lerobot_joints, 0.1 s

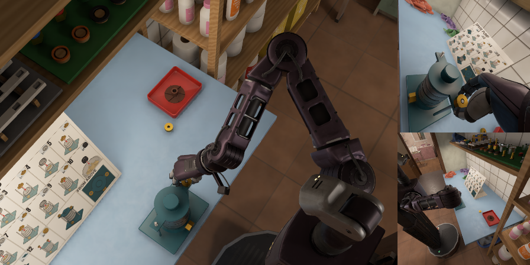R joints 110 33 -119 136 49 -55 83, 394 -3 168, 0 0 -100, 81 59 0, 21, tips 12 22 104, 20 56 105, 5 56 105, -8 36 47, -18 35 43. Torso joints 681. Base. Camera 160 277 1305, 24 -33 -91, -81 -59 1
{"j1.pos": 110.0, "j2.pos": 33.1, "j3.pos": -118.7, "j4.pos": 135.9, "j5.pos": 48.6, "j6.pos": -54.8, "j7.pos": 83.2, "grip.pos": 26, "thumb_x.pos": 11.9, "thumb_y.pos": 22.1, "thumb_z.pos": 104.5, "index_x.pos": 19.9, "index_y.pos": 55.7, "index_z.pos": 105.0, "middle_x.pos": 4.8, "middle_y.pos": 55.6, "middle_z.pos": 105.4, "ring_x.pos": -8.4, "ring_y.pos": 36.3, "ring_z.pos": 46.9, "little_x.pos": -18.4, "little_y.pos": 35.4, "little_z.pos": 42.6, "t1.pos": 680.9, "forward.pos": 0.0, "left.pos": 0.0, "turn_left.pos": 0.0}

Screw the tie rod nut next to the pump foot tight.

{"j1.pos": 110.0, "j2.pos": 33.1, "j3.pos": -118.8, "j4.pos": 135.8, "j5.pos": 48.7, "j6.pos": -54.7, "j7.pos": 83.0, "grip.pos": 9, "thumb_x.pos": 12.1, "thumb_y.pos": 23.0, "thumb_z.pos": 104.6, "index_x.pos": 19.9, "index_y.pos": 55.1, "index_z.pos": 105.1, "middle_x.pos": 4.7, "middle_y.pos": 54.9, "middle_z.pos": 105.9, "ring_x.pos": -8.6, "ring_y.pos": 35.9, "ring_z.pos": 46.8, "little_x.pos": -18.0, "little_y.pos": 34.9, "little_z.pos": 42.9, "t1.pos": 680.9, "forward.pos": 0.0, "left.pos": 0.0, "turn_left.pos": 0.0}
